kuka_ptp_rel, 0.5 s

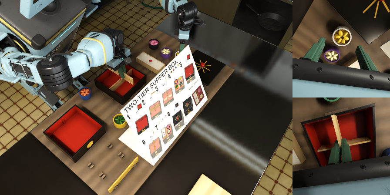R joints 140 7 -103 103 -84 78 104, 447 28 105, 16 -3 -99, -17 -98 1, 4. L joints 131 44 -99 75 -83 89 -129, 611 335 108, 0 1 -100, 34 -94 -1, 74. Torso joints 348. Base. Camera 916 -600 1000, -28 51 -81, 88 48 0

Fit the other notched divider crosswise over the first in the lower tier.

R: PTP_REL {A1 -0.63, A2 -0.25, A3 -0.52, A4 -0.02, A5 -0.74, A6 -0.49, A7 0.33}
R: GRIP(0.0)
L: PTP_REL {A1 -0.01, A2 -0.03, A3 0.00, A4 -0.05, A5 0.00, A6 0.00, A7 -0.02}
